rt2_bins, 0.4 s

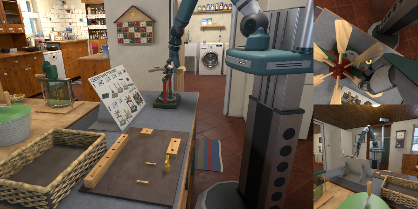R 388 -354 239, 60 -46 -65, -55 35 -76, 0, tips 15 41 124, 21 53 125, 5 54 125. Base. Camera 630 925 479, -13 -93 -34, -99 15 -3

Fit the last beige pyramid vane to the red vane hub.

0 128 128 127 128 128 128 211 127 111 131 128 142 130 128 139 130 128 128 128
